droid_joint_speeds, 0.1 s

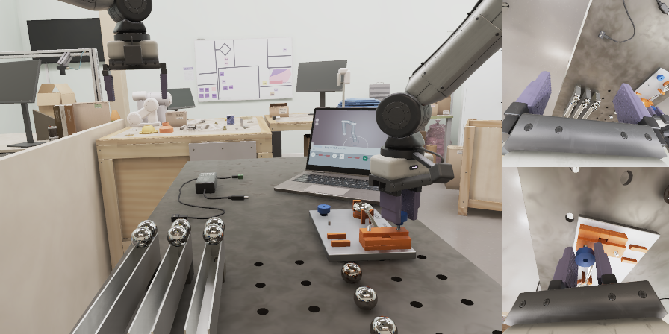R joints 16 70 -72 95 53 -42 -151, 269 -467 1025, 0 0 -100, -17 99 0, 27. L joints 74 7 -97 74 77 -77 69, 542 -34 1242, 0 0 -100, 0 -100 0, 94. Torso joints 743. Base. Camera -298 -71 1262, 95 -22 -22, -23 -97 -4

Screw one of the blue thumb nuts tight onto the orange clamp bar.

[0.00, -0.05, -0.01, -0.07, 0.01, 0.02, -0.03, 0.81, 0.00, 0.00, 0.00, 0.00, 0.00, 0.00, 0.00, 0.00, 0.000, 0.000, 0.000, 0.00]
